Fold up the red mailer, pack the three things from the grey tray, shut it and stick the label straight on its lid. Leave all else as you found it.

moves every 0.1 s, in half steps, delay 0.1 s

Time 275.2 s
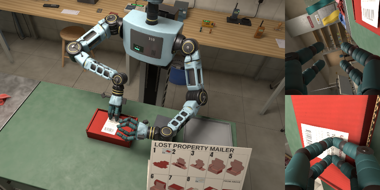C547 R474744431486584448521554582000t518497630i519506630m481504630r481494631e419686501 L488721401401502517497595469027t518522631i519478631m481478631r481522631e590718452

R497502492548500485500i500467475m500466473 L616472560498498484500t500506500i500494500m500494500r500506500
R497504490548500485500t500517490i500474483m500474482r500527482 L616478560499498478500
R495504486547500487500t500503497i500491495m500492495r500509494 L617480562499496474500t500505500i500495500m500494500r500506500e629418548
R496504483544500486500t500492500i500505500m500508500r500495499 L615482563499496474500t500504500i500496500e625396552
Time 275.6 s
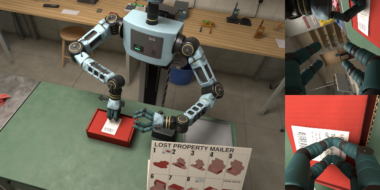C547 R474743430492596473524528593000t518497630i519506630m481504630r481494631e422684497 L507716411401510514505595469038t518527631i519473631m481473631r481527631e612712461

R496506483541500488500t500492501i500506501m500508501r500495500 L613484562499496474500t500505500i500495500m500495500r500505500e614384557
R497506485530500491500t500487501i500512501m500514501r500488500 L598486558500498476500t500503500e587400561
R496504488t500493501m500511502r500492501 L579488552499498478500
R496506491508500497500t500483501i500519501m500520501r500482501 L550490536500500486500
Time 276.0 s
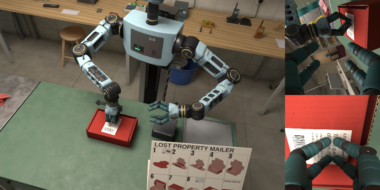C547 R474744428499600496525504597005t518489630i519511630m481510630r481490630e429684492 L526714420404525510521593469048t518532631i519468631m481468631r481532631e632695471

R493506490t500487502i500510501m500514501r500487502
R493506490t500477500i500516500m500522499r500477500
R495506489t500483501i500505500m500506500r500483501
R495506489t500475499i500511500m500509500r500474499 L500500500
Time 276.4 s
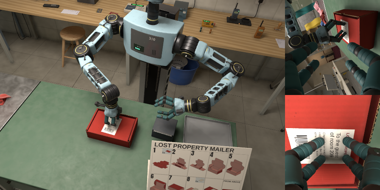C547 R473743426500600499525501597034t518476630i519527631m481529631r481477630e431684490 L533713425405531509527591469049t518533631i519467631m481467631r481533631e635692477

R495506489i500506500m500503500
R495506489t500477497i500512500m500510500r500476497
R496506491i500510500r500490499
R496504491t500495501i500516499m500512500r500487499
